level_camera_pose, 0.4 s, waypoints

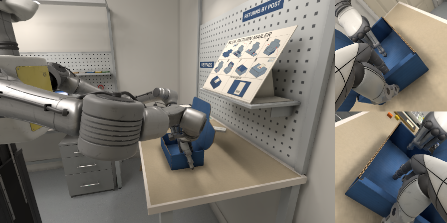R 70 406 655, 10 99 -3, -21 5 98, 68, tips 9 -6 134, 16 109 135, 7 47 80, -11 43 71. L 29 386 834, 9 100 2, -18 0 98, 0, tips 17 -41 133, 18 -61 133, 7 -49 67, -11 -47 60. Base. Camera 425, -1 28 96, 100 2 0
R517602414510599497479505598068t500500500i500500500m500500500r500500500 L507597458509600502482500598000t500500500i500500500m500500500r500500500 B500500500

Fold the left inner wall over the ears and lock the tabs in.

R518605413511599492479510597053t500502501i502489502 L507602458508600502482499598000t501483494i502512495m500501502r500501500
